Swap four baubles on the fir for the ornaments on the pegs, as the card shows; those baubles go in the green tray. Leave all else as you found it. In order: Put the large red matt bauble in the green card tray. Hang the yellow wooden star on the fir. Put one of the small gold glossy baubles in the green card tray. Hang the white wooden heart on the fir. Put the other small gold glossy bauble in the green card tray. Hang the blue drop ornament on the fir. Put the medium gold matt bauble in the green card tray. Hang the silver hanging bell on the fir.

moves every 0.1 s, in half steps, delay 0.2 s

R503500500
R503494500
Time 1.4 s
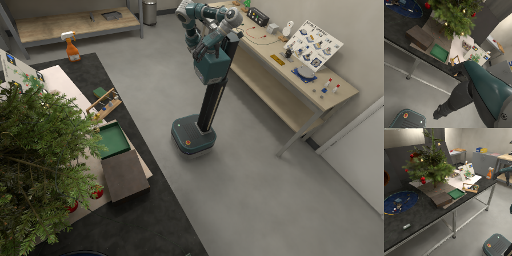C553 R545663485500600500410500456096t515488623i521606624m504606625r487607622l472604602e514640553

R501482502e500482500
R502466503e498464501
R504450502e500452500
R503442500e504452499
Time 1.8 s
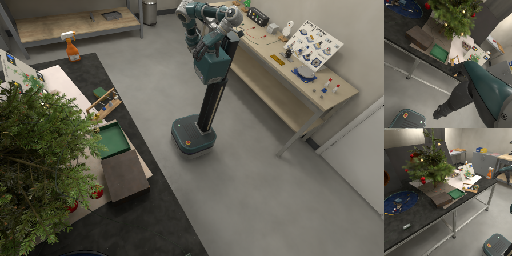C553 R545660485500600500410500456096t515488623i521606624m504606625r487607622l472604602e514639553

R503446500e503454500
R503454500e501456502
R502460503e500456500
R501460502e498456501
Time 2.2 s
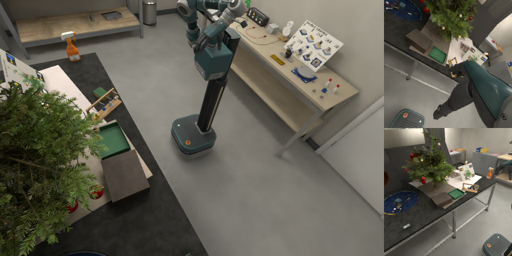C553 R545649485500600500410500456096t515488623i521606624m504606625r487607622l472604602e514629553

R501466502e494458499
R503482500e494472499
hold
hold
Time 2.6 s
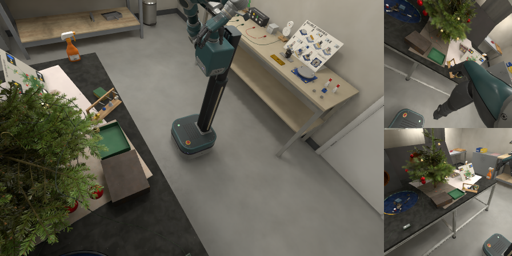C553 R545642485500600500410500456096t515488623i521606624m504606625r487607622l472604602e514620553

hold
hold
hold
B502502503
B506508509
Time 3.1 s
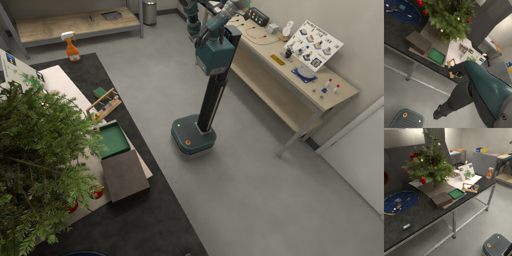C553 R545642485500600500410500456096t515488623i521606624m504606625r487607622l472604602e514619553

B511515518
B516522526
B520528534
B525535541
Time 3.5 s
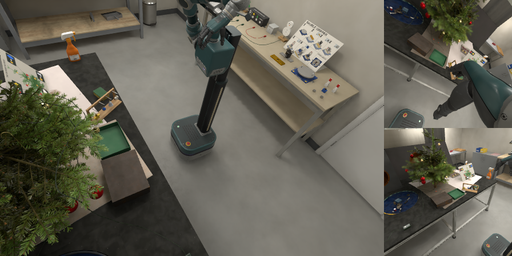C553 R547641480500600499411500453096t515488623i521606624m504606625r487607622l472604602e513619548

B529541548
B532546554
B534550559
B536554563
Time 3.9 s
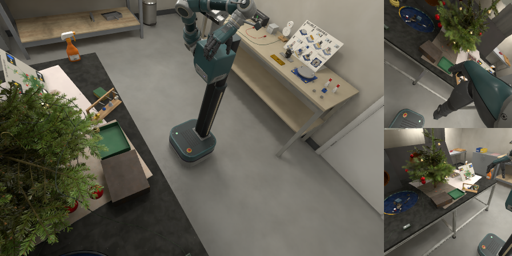C553 R554642459500600500418500443096t515488623i521606624m504606625r487607622l472604602e512619525

B539558567
B540561570
B541562573
B541563574
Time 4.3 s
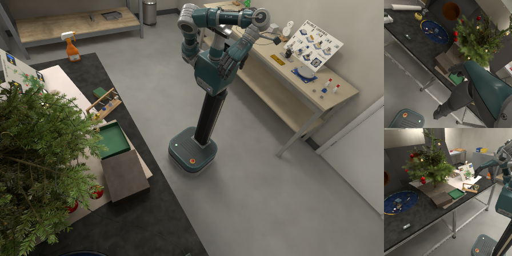C553 R569642431500600500430500429096t515488623i521606624m504606625r487607622l472604602e516619490

B542563574
B541562572
B540560570
B538558567
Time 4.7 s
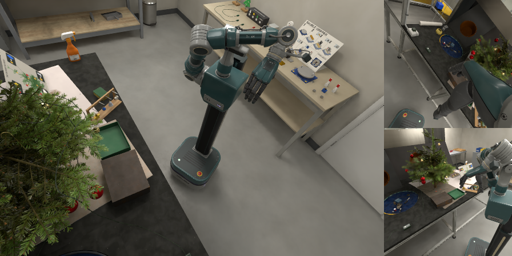C553 R590642406500600500444500417096t515488623i521606624m504606625r487607622l472604602e529619449

B537555564
B534550559
B532545554
B528540548
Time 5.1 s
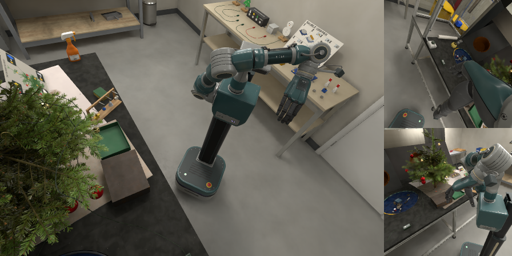C553 R620642382500600500463500407096t515488623i521606624m504606625r487607622l472604602e548619415

R497498505 B525535541
B520528533
B516522526
B511515518
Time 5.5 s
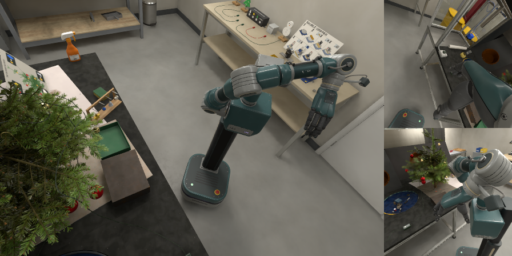C553 R641642370500600500475500403096t515488623i521606624m504606625r487607622l472604602e566619393

B506508510
hold
hold
hold
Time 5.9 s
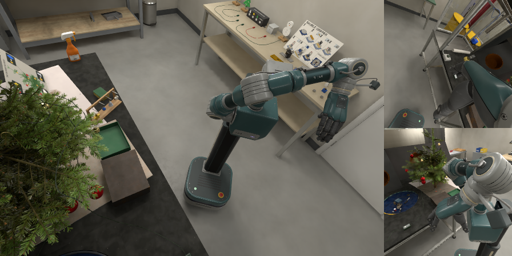C553 R648642367500600500480500402096t515488623i521606624m504606625r487607622l472604602e574619384

hold
hold
hold
hold
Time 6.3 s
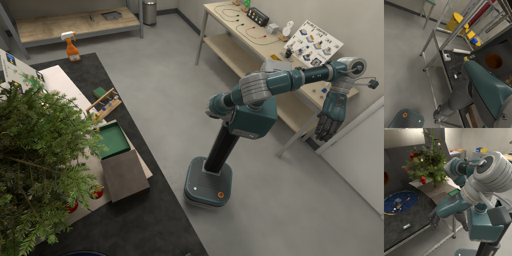C553 R647642368500600500480500402096t515488623i521606624m504606625r487607622l472604602e574619384

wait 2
Ri499500500m500493500r500499500
Ri497500500m500467494r500480501l501492504
Ri495500500m501445473r501448487l503463506
Rm502451457r502438457l507439486
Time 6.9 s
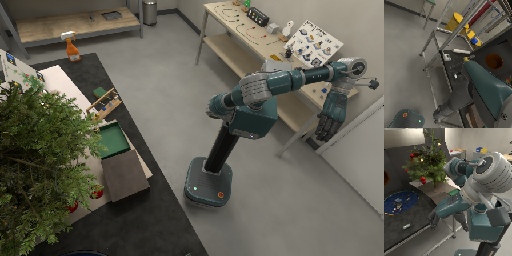C553 R648642367500600500480500402096t515488623i521606624m504604625r487606622l472604602e574619384

Ri497500500m502474462r502461448l506448460
Rm501493480r502488463l504476456
Rm500498493r501499488l500497472
Rm500500495r500500498l500500492
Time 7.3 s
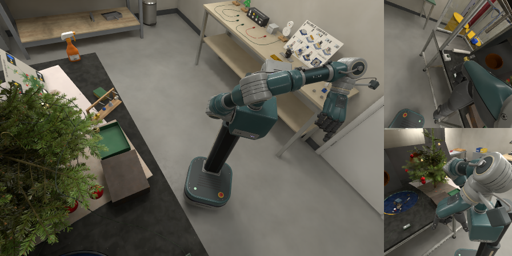C553 R648642367500600500480500402072t515488623i516604624m506545584r489540582l478542588e574619384

R498500501t500502501i500493502r500500497l500501496
R488502491495496494500t500508501i500488501e470494501
R474504477490490487500t500512501i500485501e437490504
R452504459484484480500t500513501i500490500e397490505
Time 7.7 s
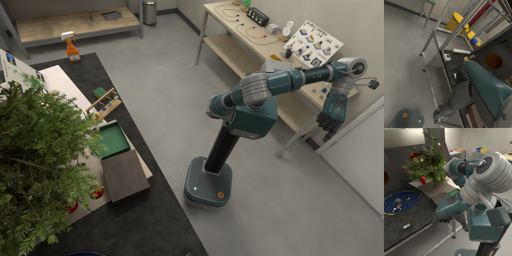C553 R648642367500600500480500402070t515488623i515603624m506544575r490540568l479538561e574619384

R437506446479480473500e370506490
R422508434475478469500e351530472
R418512425471478467500t500503498e347558461
R415512422468482466500t500502500i500492500m500500499r500500499e351578460
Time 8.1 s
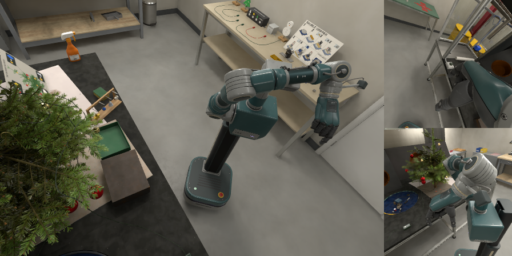C553 R640643359513599490489491401048t515503626i515588626m506544575r490540566l478539559e556618384

R417510423467486468500t499500500i500499500r500501500
R416508426465494469500t500505500i500497500
R417506430464502470500t500501500i500504500
R414506433465514472500
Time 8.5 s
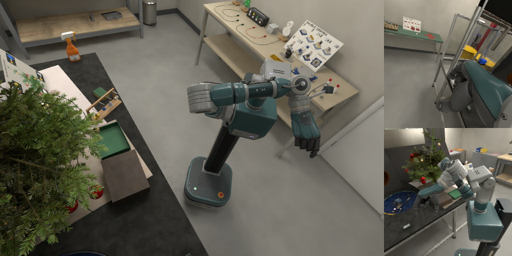C553 R623645342538589473498472404043t515505625i515583626m506544574r490540566l478539559e525632377

R412508434466524470500
R410510438468532469500
R410512441470536465500
R405514445470538462500e451560516
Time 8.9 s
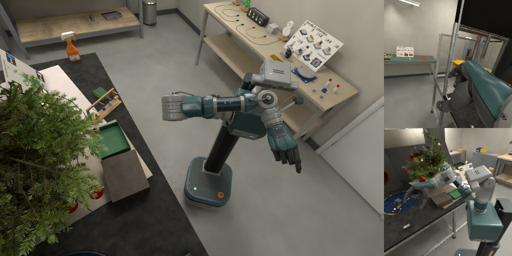C553 R605646327551570449483451415044t515507625i515587626m506544574r490541566l478539559e505648379

R404520449469540461500e457562511
R403522454466538460500e463566508
R405528457467538462500
R403530462469536464500
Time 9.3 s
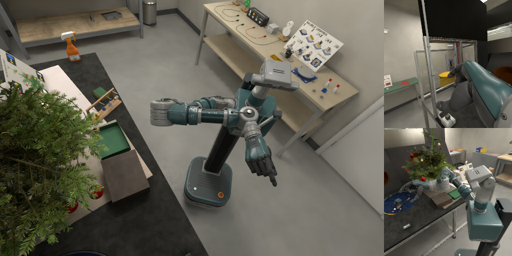C553 R587647316550546427453443432044t515506625i515587626m506544574r490541566l478539559e495660381

R403532464470536465500e480568500
R401536468472538468500e484558502
R402536473475540471500e493548498
R407536479480548475500e507550479
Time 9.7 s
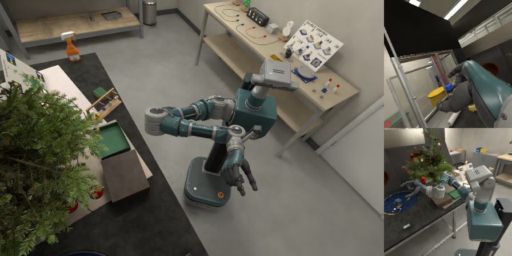C553 R563653305535513407422449464044t515506625i515587626m506544574r490541566l478539559e490674382

R414534484486554476500e519562462
R437526488494548482500e522558460
R458518492499538488500
R470510498499530493500e519522475
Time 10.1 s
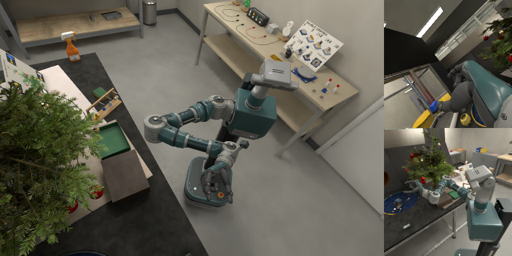C553 R542660301504494400407462499044t515506625i515587626m506544574r490541566l478539559e490685378

R476508499499528493500
R475508497499528493500
R458514498500540490500e574680455
R432530498503556485500e605712453
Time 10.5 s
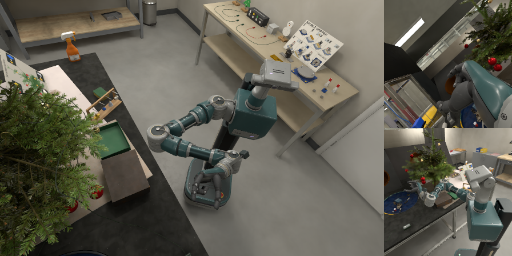C553 R534663299483494402407468518044t515506625i515587626m506544574r490541566l478539559e494691372

R407544502505572478500e626684459
R404546504507576477500e615616468
R409536511504572476500e599564470
R409538513503572475500e589536471
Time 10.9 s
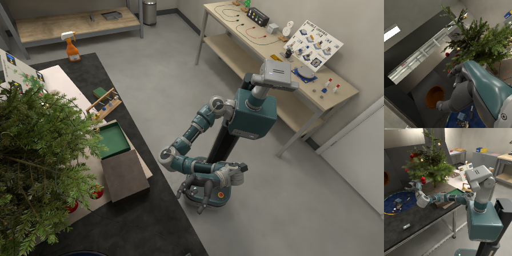C553 R520668299448500415417477551044t515506625i515587626m506544574r490541566l478539559e512723364

R407540515500570474500e582516468
R406540516497568474500e574494465
R411536517493562478500e561478465
R420532518491554482500e546468468
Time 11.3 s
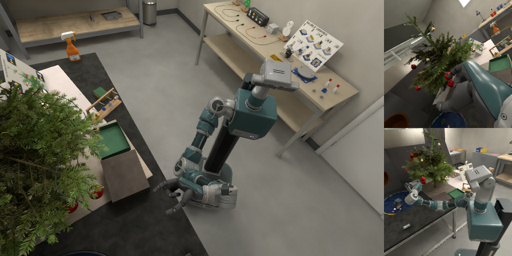C553 R500677303415514450448488585044t515506625i515587626m506544574r490541566l478539559e530732358

R440526514493542488500e529466475
R459518512494528492500e518470481
R479508509495516497500e509480488
R494500505
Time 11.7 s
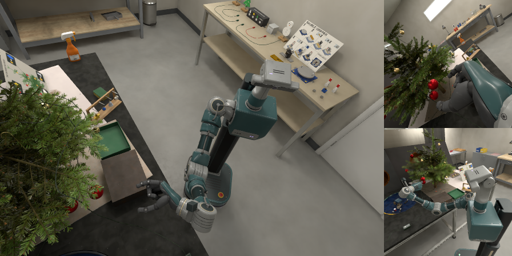C553 R484684307405524482480497598044t515506625i515587626m506544574r490541566l478539559e540727351

hold
hold
hold
hold
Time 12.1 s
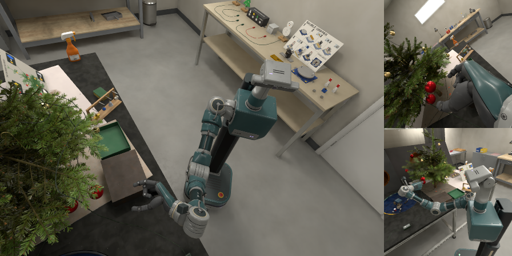C553 R479685308404526491490500600044t515506625i515587626m506544574r490541566l478539559e541725350

R502498503
R504496505
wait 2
R502498503
hold
R498500504
R487502506
R472506509
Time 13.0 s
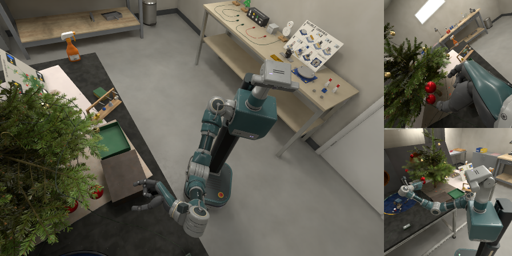C553 R479685308404526490490500600044t515506625i515587626m506544574r490541566l478539559e541725350

R454512513
R442516517
R437516517
R435516518
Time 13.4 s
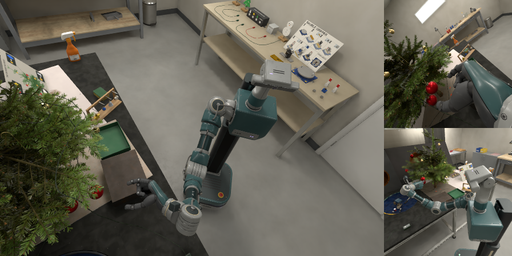C553 R472687310404526490490500600044t515506625i515587626m506544574r490541566l478539559e538726351

R437516517
R437518517
R441516513
R447514511
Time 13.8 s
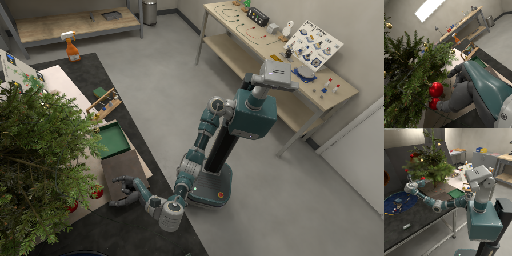C553 R458691313404526491490500600044t515506625i515587626m506544574r490541566l478539559e532727354

R458508505
R470506501t500502500i500498500
R477506500t500503500i500497500
R483504501i500497500
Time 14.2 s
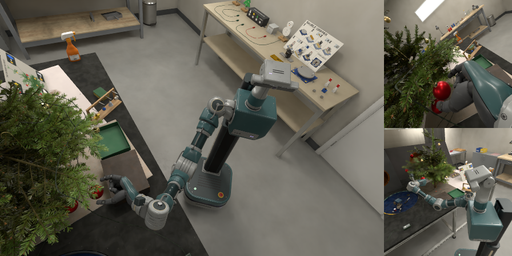C553 R447694315404526491490500600044t515506625i515587626m506544574r490541566l478539559e527727356

R490500500t500503500i500496500
R498498501i500496500
Rt500503500i500496500
Rt500503500i500496500
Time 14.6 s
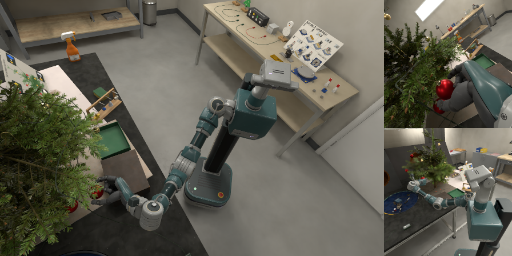C553 R444695314404526491490500600039t515509625i515583626m506544574r490541566l478539559e525725356

Rt500503500i500495500
Rt500503500i500495500
Rt500503500i500494500
Rt500504500i500497500
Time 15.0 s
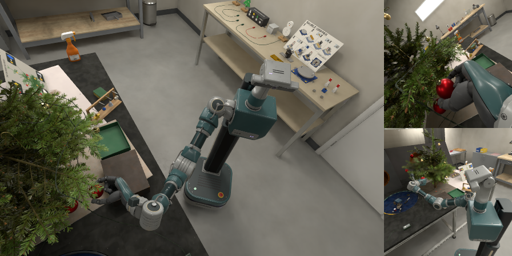C553 R444695314404526490490500600033t515513625i515577626m506544574r490541566l478539559e525725356

Ri500496499r500500499
Rt501508499i501492498m500500498r500500497l500500498
R506496501t501511498i501488497m500500497l501500497
R512488499i501489498m500500497r500500497
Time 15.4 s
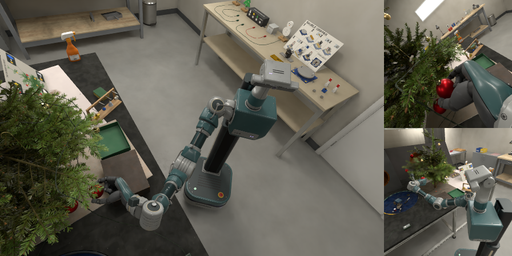C553 R444695314404526490490500600031t515514625i515575626m506544574r490541566l478539559e525725356

R520482497t500513498i501488498m500500497r500500497l501501498
R531486494m500500497l500500498
R539492492m500500497r500500497l500500498
R543496489
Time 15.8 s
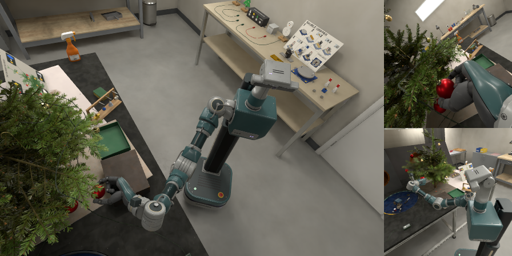C553 R446693313404526490490500599029t515515624i515574625m506544570r490541562l479540556e525725356

R540500499t501512499m500500497r500500497l500501498
R527506525502498496500
R512514557502498493500m500500497r500501498l500501498
R498520585501496489500
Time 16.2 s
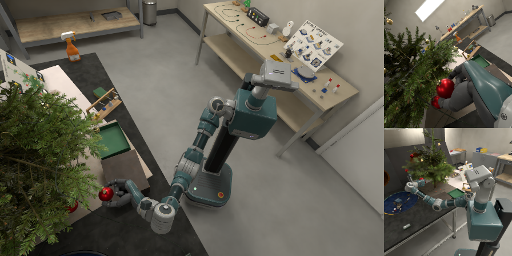C553 R454693312404526490490500599029t515515624i515574625m506544566r490540559l479540553e529726354

R492524600501496489500e496568547
R490526607503496488500m500501499r499501499l500501499e511566543
R490528610503496488500e512560544
R491530611503496488500
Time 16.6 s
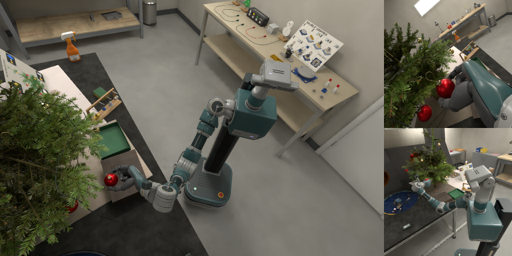C553 R453697329407533487486500599029t515515624i515574625m506544564r491541557l478541552e529738362

R488530611503496488500
R487534610504496486500
R485536606504496486500
R484542602503498485500e503536543
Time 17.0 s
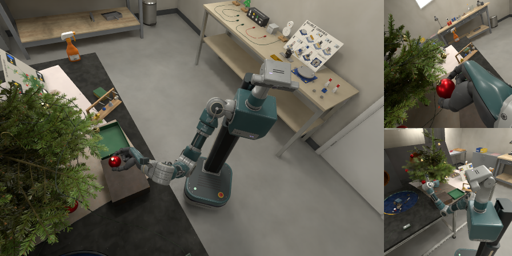C553 R451703348410541484483499598030t515515624i515574625m506545563r490542557l478542551e530750372

R480546600503498485500e507532541
R476552595505498483500e513528533
R473556592504498482500
R473562588504500482500
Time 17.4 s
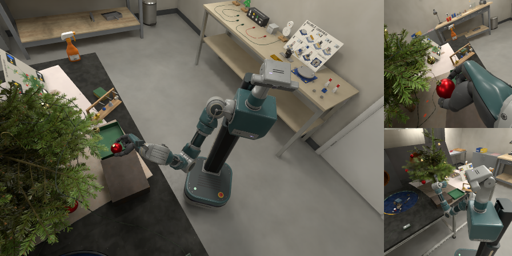C553 R447714372416552483479499598030t515515624i515574625m506545563r490542557l478542551e530758382

R467564584505500483500
R462570578505498483500
R459572573502498483500
R457576565502498483500e490516546
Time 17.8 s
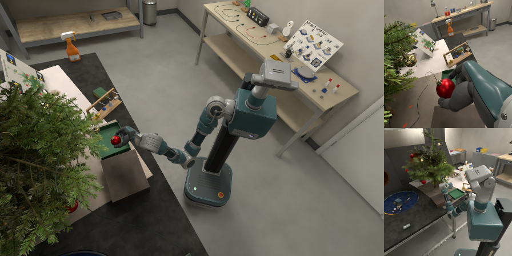C553 R440727389424563483477499597030t515515624i515574625m506545563r490542557l478542551e532763389

R453578560503498485500
R451582554503496485500
R450580550503496485500
R457572542503498488500
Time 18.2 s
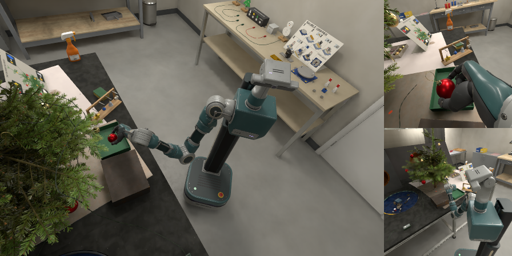C553 R430744402432572483475499597030t515515624i515574625m506545563r490542557l478542551e530766399

R464558536503498490500
R475540527502498493500
R485526520501498494500e486500518
R493512508500500497500
